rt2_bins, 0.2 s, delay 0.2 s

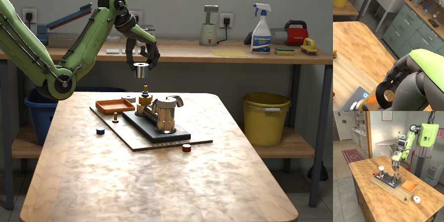R 584 -210 187, 1 0 -100, 98 -20 1, 42, tips 15 19 124, 24 75 125, 7 76 125, -10 41 57. Base. Camera -503 -1512 547, 65 70 -28, 74 -67 4

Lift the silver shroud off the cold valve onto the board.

0 104 141 106 128 127 139 183 128 128 128 128 128 128 128 128 128 128 129 127 128 128 128
